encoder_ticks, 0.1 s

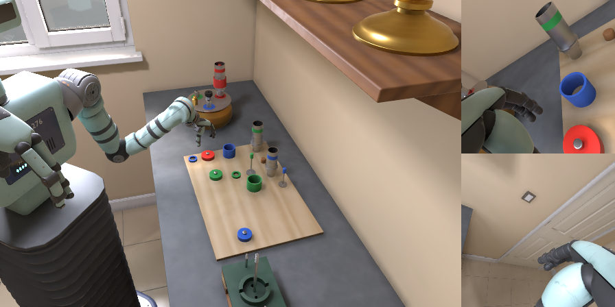R joints 124 67 -70 69 135 -121 73, 497 -262 632, 0 0 -100, 100 0 0, 81, tips 13 -10 103, 18 89 104, 3 90 105. L joints 0 12 41 121 30 -118 73, 275 549 93, 2 0 -100, -26 -97 0, 64, tips 13 -1 105, 20 -78 106, 5 -78 105. Torso joints 353. Base. Camera 841 -446 920, -33 71 -62, 91 42 0
3456,2809,1247,2837,3582,672,2874,81,13,-10,103,18,89,104,3,90,105,2045,2181,2510,3429,2387,700,2881,64,13,-1,105,20,-78,106,5,-78,105,353,0,0,2048

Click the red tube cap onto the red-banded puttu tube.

3458,2810,1247,2837,3584,670,2875,81,13,-10,103,18,89,104,3,90,105,2034,2183,2466,3400,2351,737,2897,65,13,-1,105,20,-78,105,5,-78,105,353,0,0,2048
